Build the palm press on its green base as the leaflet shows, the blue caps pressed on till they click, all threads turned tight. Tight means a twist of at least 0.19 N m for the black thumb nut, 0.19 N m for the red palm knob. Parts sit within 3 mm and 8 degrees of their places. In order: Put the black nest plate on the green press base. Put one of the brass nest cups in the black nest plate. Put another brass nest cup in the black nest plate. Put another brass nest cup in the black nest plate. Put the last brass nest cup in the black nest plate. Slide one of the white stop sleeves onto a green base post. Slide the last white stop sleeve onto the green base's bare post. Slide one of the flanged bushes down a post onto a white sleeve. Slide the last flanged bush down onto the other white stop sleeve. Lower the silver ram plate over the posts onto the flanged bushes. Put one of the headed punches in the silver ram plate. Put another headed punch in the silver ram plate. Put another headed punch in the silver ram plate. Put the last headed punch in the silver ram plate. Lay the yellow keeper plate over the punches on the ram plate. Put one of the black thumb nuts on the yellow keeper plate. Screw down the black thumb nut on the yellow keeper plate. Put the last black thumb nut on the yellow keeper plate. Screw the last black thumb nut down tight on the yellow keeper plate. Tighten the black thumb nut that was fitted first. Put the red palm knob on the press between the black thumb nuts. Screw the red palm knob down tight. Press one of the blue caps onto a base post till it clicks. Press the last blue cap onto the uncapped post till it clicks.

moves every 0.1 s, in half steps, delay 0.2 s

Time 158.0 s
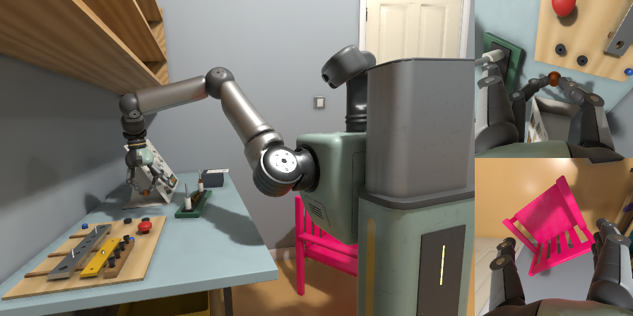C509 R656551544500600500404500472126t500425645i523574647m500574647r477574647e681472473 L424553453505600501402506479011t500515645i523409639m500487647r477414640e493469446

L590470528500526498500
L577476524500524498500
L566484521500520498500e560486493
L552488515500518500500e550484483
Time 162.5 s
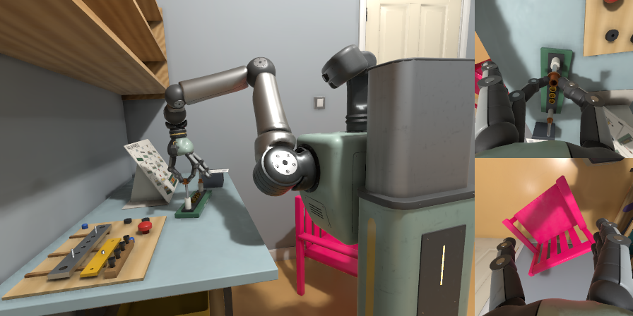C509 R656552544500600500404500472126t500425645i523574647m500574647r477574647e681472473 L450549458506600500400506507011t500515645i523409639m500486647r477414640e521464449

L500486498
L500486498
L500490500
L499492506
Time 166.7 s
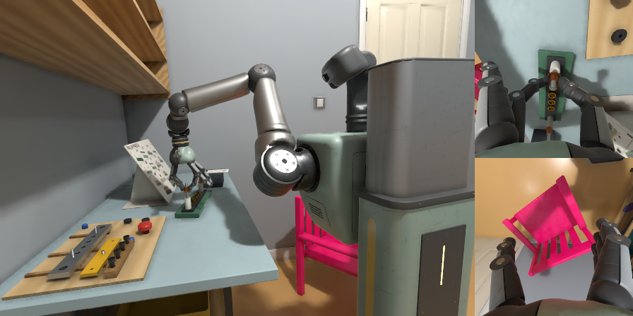C509 R656552544500600500404500472126t500425645i523574647m500574647r477574647e681472473 L450559458505600499400505507011t500515645i523409639m500487647r477414640e521468455

L500514498
L500506498
hold
hold
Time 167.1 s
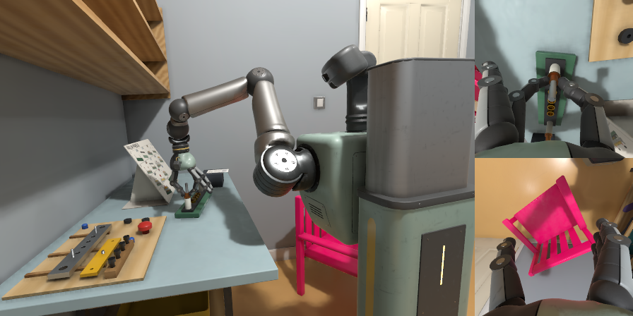C509 R656552544500600500404500472126t500425645i523574647m500574647r477574647e681472473 L450563458505600499400505507011t500515645i523409639m500487647r477414640e520470457

Lt500496499i500498498m500507498
Lt500504502i500499499m500498501r500502501
Lt500524506i500506503m500484504r500506503
Lt500544505i500512505m500457504r500510505
Lt500550501i500509504m500454502r500511505
Lt500542496i500506502m500456497
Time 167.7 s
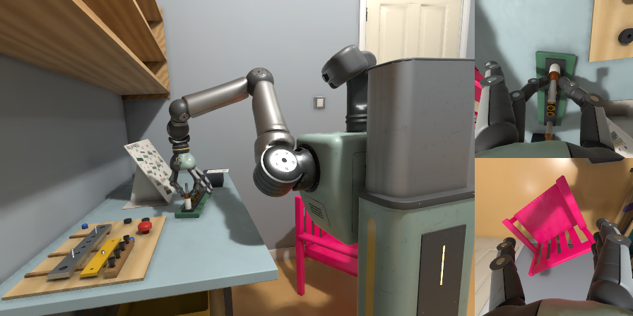C509 R656552544500600500404500472126t500425645i523574647m500574647r477574647e681472473 L450563458505600499400505507028t500525648i523415642m500479649r477417642e520470457

Li500505501m500475495
Lt500515495m500485495
Lt500509496m500493497
L500496498t500503498i500502501m500498499r500503501
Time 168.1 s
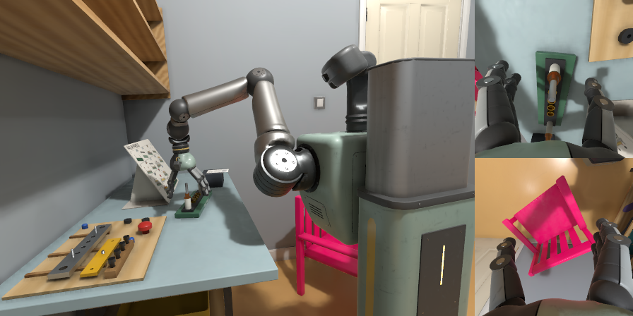C509 R656552544500600500404500472126t500425645i523574647m500574647r477574647e681472473 L450563458505600499400505507121t500570648i523424646m500431649r477426646e520470457

L500482498t500498499i500505501m500504500r500506501
L499462496t500493499i500508500m500508500r500509500
L494444491t500490500i500511500m500510500r500511500
L486436483t500490499i500510499m500511499r500511499e496472462
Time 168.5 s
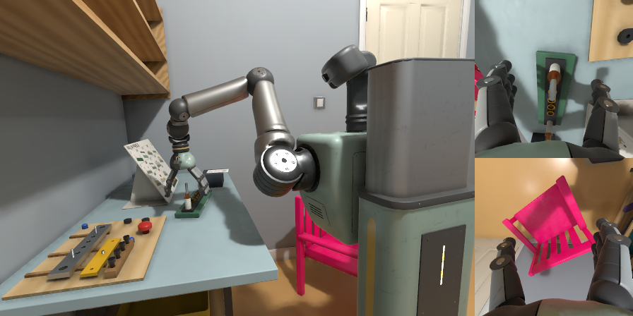C509 R656552544500600500404500472126t500425645i523574647m500574647r477574647e681472473 L450560458505600499400505507125t500572645i523429647m500430647r477430647e521468455

L466446464500496500500t500491500i500510500m500511500r500510500e478474462
L448464448500494502500t500493500i500510500m500511500r500510500
L432486433500492502500t500494500i500511500m500511500r500511500
L427506426500492502500t500494500i500511500m500511500r500512500
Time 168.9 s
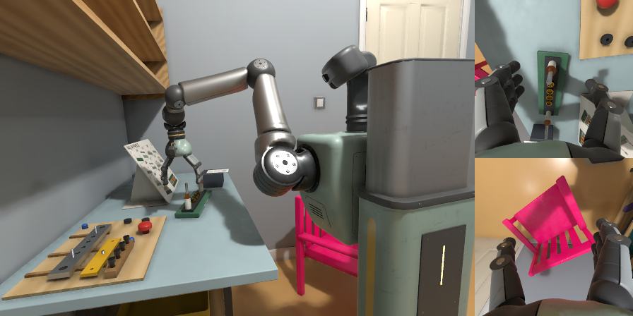C509 R656552544500600500404500472126t500425645i523574647m500574647r477574647e681472473 L445548453504600499400504505100t500561645i523442647m500443647r477443647e517463448

L426520422500492502500t500493500i500511500m500511500r500512500
L428526423500492502500t500492500i500511500m500512500r500511500
L427530426498492502500t500491500i500512500m500512500r500511500
L429532427498492502500t500490500i500511500m500505500r500505500
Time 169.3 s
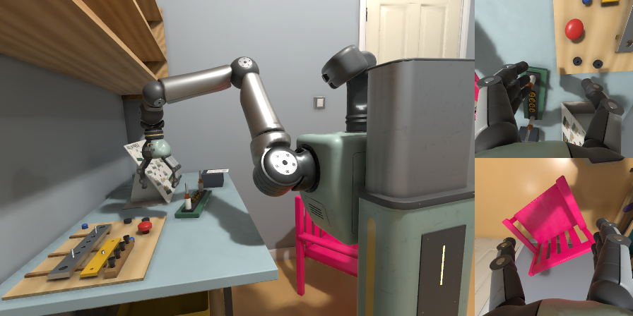C509 R656551544500600500404500472126t500425645i523574647m500574647r477574647e681472473 L429550437503600500400503499081t500555645i523455647m500456647r477456647e500464444

L429534425500492502500t500490500i500505500m500505500r500505500
L429536425501492504500t500490500i500504500m500503500r500504500
L432534429499494504500t500490500
L434532430498494502500t500500499m500501500r500501500
